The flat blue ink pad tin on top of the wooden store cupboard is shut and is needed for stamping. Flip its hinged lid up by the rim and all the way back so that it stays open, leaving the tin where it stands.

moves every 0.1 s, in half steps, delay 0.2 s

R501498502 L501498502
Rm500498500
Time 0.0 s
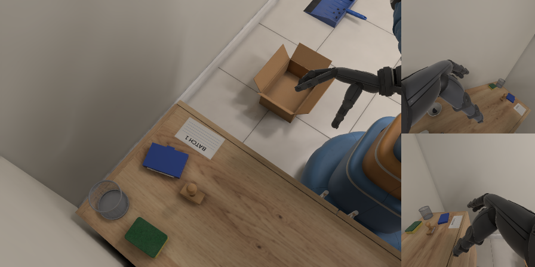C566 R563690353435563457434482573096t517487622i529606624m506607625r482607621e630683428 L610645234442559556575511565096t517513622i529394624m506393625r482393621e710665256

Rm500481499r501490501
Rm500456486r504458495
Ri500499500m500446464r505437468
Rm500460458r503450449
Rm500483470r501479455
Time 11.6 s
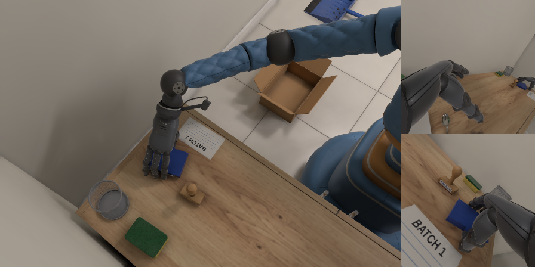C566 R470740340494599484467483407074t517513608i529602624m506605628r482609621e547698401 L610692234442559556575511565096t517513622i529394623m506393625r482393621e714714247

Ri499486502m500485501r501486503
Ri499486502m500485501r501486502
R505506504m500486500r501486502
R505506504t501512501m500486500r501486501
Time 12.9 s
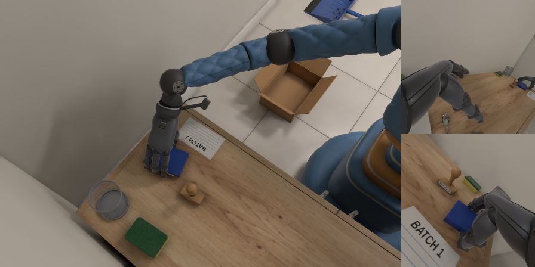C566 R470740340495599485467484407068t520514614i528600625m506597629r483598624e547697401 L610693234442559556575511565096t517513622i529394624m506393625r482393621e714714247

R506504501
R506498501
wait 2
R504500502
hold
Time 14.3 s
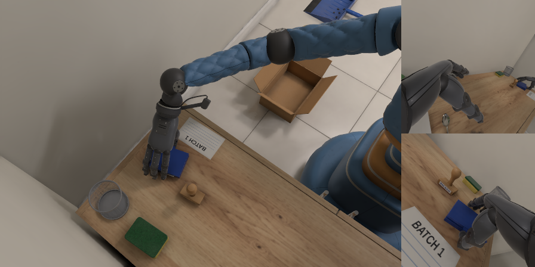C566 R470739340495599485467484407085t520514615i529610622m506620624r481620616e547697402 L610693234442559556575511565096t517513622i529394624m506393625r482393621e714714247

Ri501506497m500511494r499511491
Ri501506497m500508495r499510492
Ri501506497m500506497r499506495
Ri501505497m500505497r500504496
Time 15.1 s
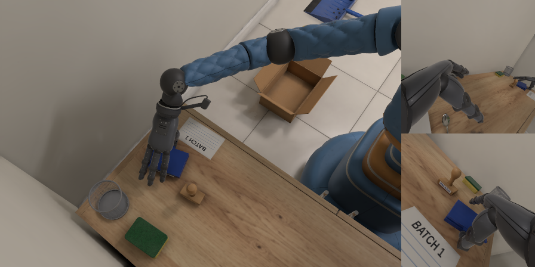C566 R470739340495599485467484407096t520513615i531621616m506643612r479641602e547697402 L610692234442559556575511565096t517513622i529394624m506393625r482393621e714714247

R494464494495508503500i500505496m500505495r500501499
R496458493491506504500i500505496m500505495r500501499
R495454486486506507500
R494452477480506509500
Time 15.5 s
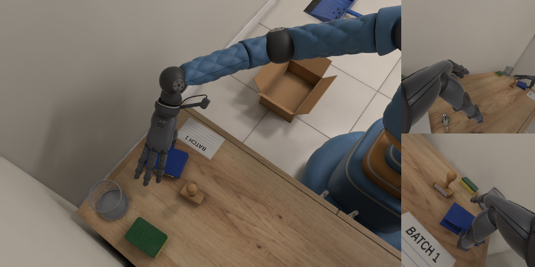C566 R468734339493598483463481409096t520513615i531625614m506649607r478643599e547696403 L609692234442559556575511565096t517513622i529394624m506393625r482393621e714714247

R490454471476508511500i500505496
R487458466476508511500
R486464458476506511500i500505496
R485472452475506512500i500505496
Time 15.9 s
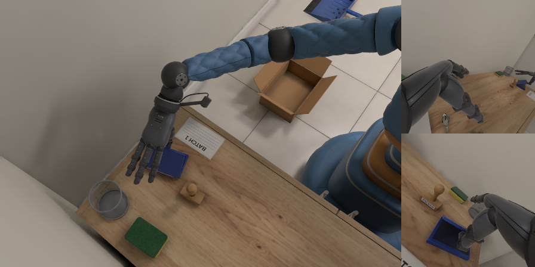C566 R466725333485594468461465415096t520513615i531627612m506651604r478643599e548699402 L609692234442559556575511565096t517513622i529394624m506393625r482393621e714714247

R483482449475506512500
R483494449476506514500i500505496
R485506452476508514500i500505496
R486518458477508513500i500505495
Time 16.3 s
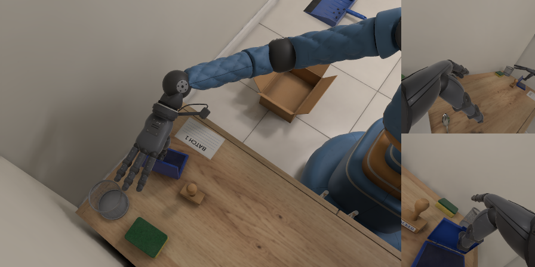C566 R461720321476584452461446425096t520513615i532631609m506652604r478643599e549703394 L609693234442559556575511566096t517513622i529394624m506393625r482393621e714714247

R489528466482508512500i500504495m500500499r500501499
R493534476485508510500i500504495m500501499r500501498
R497532485490506507500m500502497
R501526494493506504500i500505495m500503496r500502497
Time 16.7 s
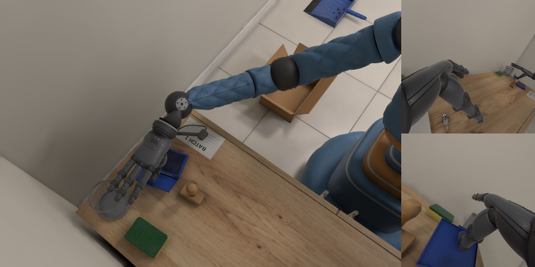C566 R457725312465573441462432437096t520513615i532635606m506650605r478644598e552709383 L609693234442559556575511565096t517513622i529394624m506393625r482393621e714714247

R502518499m500503496r500504495
R503510501i500504495m500504495
R503502501i500504495r500504495
Ri500504495m500504495
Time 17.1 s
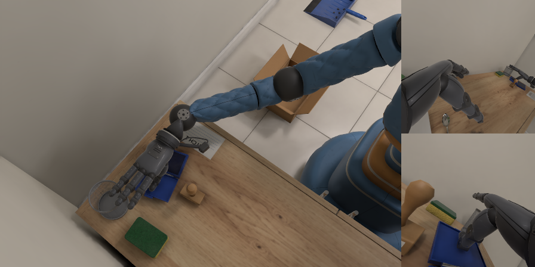C566 R457731311461569439462428442096t520513615i533639602m506651604r478643599e554710380 L610692234442559556575511565096t517513622i529394624m506393625r482393621e714714247

hold
Rm500502497
R504492502i500504495m500501499
R505470504
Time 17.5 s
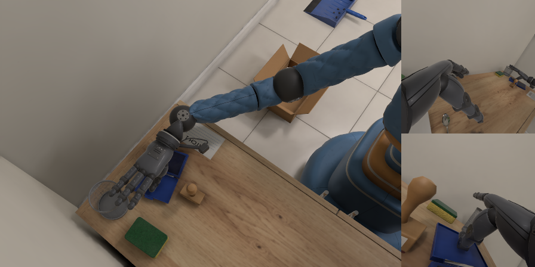C566 R457731311461570439462428442096t520514615i533640600m506654600r478645596e554710380 L610693234442559556575511566096t517513622i529394624m506393625r482393621e714714247

R507444510503500498500i500504495
R509426520508500494500i500504495
R513424534513500491500r500502498e481468566
R520430547518500488500i500504495
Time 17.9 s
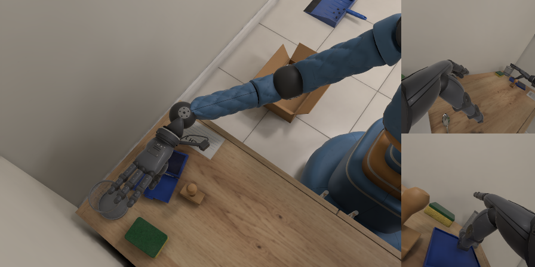C566 R457721313463572442461431439096t520513615i533642598m506655600r478645596e552709387 L609693234442559556575511565096t517513622i529394624m506393625r482393621e714714247

R525438558520500487500m500500499r500501499
R529448568520500487500i500501498r500499501
R529456572520500487500m500501498
R529466572518500488500i500498502m500504495
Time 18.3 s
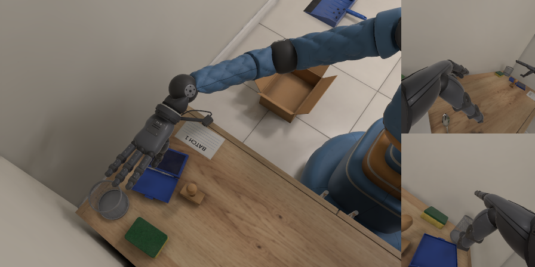C566 R461710324469582452456443431096t520513615i534646593m506654601r478647594e549700404 L610692234442559556575511565096t517513622i529394624m506393625r482393621e714714247

R529474568515500490500i500498502r500499501
R523482552509498492500i500498502m500503497
R516486535m500499500r500499501
R510492518502500499500m500498502
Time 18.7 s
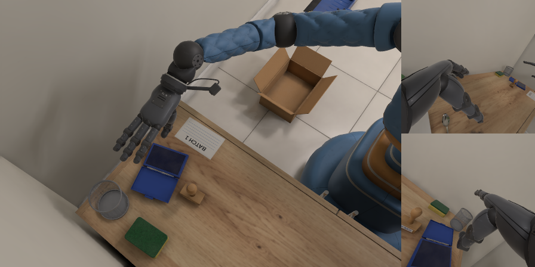C566 R467704339476590463451456425096t520513615i533643595m506656598r478645596e551693417 L610692234442559556575511565096t517513622i529394624m506393625r482393621e714714247

Rm500498503
R504496502
Rm500498502
Rm500499500
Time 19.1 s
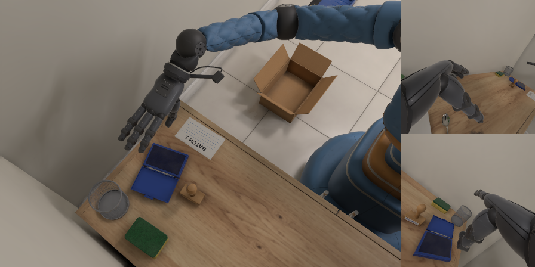C566 R469703343477590464451457424096t520513615i533642596m506654600r478644597e551693418 L609693234442559556575511565096t517513622i529394623m506393625r482393621e714714247

R503496501m500499500
hold
hold
Rm500501500
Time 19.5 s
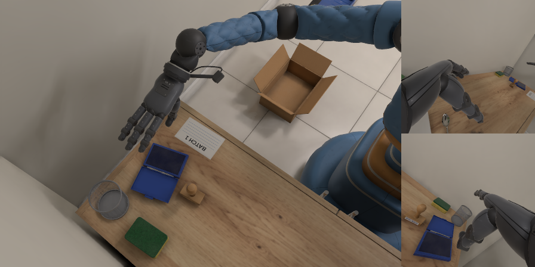C566 R469703343477590464451457424096t520513615i533642596m506652602r478644597e551693418 L609692234442559556575511565096t517513622i529394624m506393625r482393621e714714247

hold
hold
hold
hold
hold
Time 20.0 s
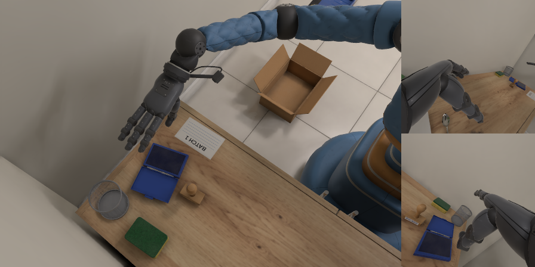C566 R469703343477590464451457424096t520513615i533642596m506653601r478644597e551693418 L609693234442559556575511565096t517513622i529394624m506393625r482393621e714714247

hold
hold
hold
hold
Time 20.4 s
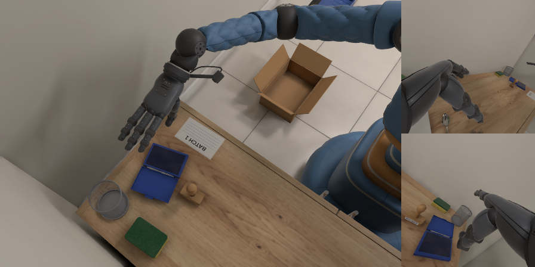C566 R469703343477590464451457424096t520513615i533642596m506653601r478644597e551693418 L609693234442559556575511565096t517513622i529394624m506393625r482393621e714714247

done
